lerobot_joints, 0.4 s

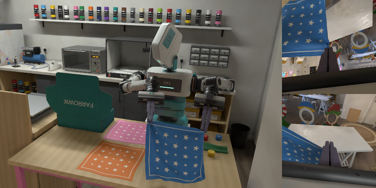R joints 92 2 -67 54 -146 57 45, 786 27 317, 90 19 -39, 21 -98 1, 2. L joints 108 30 -92 52 -100 53 -159, 798 265 316, 81 -8 -58, 9 100 0, 2. Torso joints 317. Base. Camera 1704 224 747, -92 -24 -32, -27 96 4
{"right_j1.pos": 92.2, "right_j2.pos": 1.5, "right_j3.pos": -67.3, "right_j4.pos": 54.3, "right_j5.pos": -145.6, "right_j6.pos": 57.1, "right_j7.pos": 44.6, "right_grip.pos": 1, "left_j1.pos": 107.8, "left_j2.pos": 30.1, "left_j3.pos": -91.8, "left_j4.pos": 52.3, "left_j5.pos": -100.0, "left_j6.pos": 53.2, "left_j7.pos": -158.7, "left_grip.pos": 2, "t1.pos": 317.3, "forward.pos": 0.0, "left.pos": 0.0, "turn_left.pos": 0.0}

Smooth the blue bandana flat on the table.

{"right_j1.pos": 89.1, "right_j2.pos": 2.5, "right_j3.pos": -68.6, "right_j4.pos": 56.2, "right_j5.pos": -148.7, "right_j6.pos": 55.0, "right_j7.pos": 47.3, "right_grip.pos": 0, "left_j1.pos": 105.2, "left_j2.pos": 30.3, "left_j3.pos": -93.0, "left_j4.pos": 53.3, "left_j5.pos": -102.7, "left_j6.pos": 49.6, "left_j7.pos": -156.1, "left_grip.pos": 4, "t1.pos": 317.3, "forward.pos": 0.0, "left.pos": 0.0, "turn_left.pos": 0.0}
